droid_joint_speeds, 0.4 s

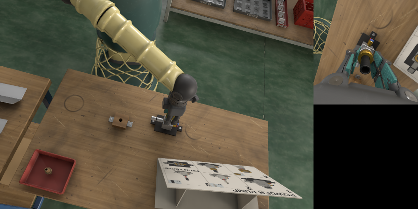R joints 135 -3 54 78 145 73 146, 727 219 106, 0 0 -100, 100 1 0, 39. Torso joints 412. Base. Camera 1119 47 964, -45 12 -88, -1 99 14

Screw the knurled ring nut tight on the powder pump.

[0.01, 0.00, 0.01, -0.02, 0.01, 0.03, -0.01, 0.53, 0.000, 0.000, 0.000, 0.000]
